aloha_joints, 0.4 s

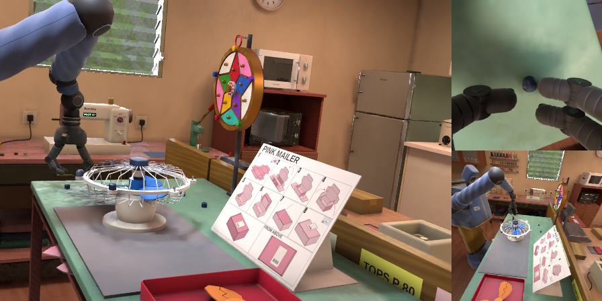R joints 125 -8 -103 114 -60 24 47, 460 272 912, 0 -1 -100, -98 21 0, 19, tips 0 -21 159, 15 20 160, -15 20 161. Torso joints 533. Base. Camera 640 -1498 1333, 20 97 -16, 98 -19 10
[2.173, -0.141, -1.791, 1.982, -1.052, 0.426, 0.812, 0.13, 0.000, -0.021, 0.159, 0.015, 0.020, 0.160, -0.015, 0.020, 0.161, 0.533, 0.000, 0.000, 0.000]

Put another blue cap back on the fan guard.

[2.153, -0.149, -1.800, 1.986, -1.044, 0.396, 0.824, 0.13, 0.000, -0.022, 0.160, 0.015, 0.019, 0.160, -0.015, 0.020, 0.160, 0.533, 0.000, 0.000, 0.000]
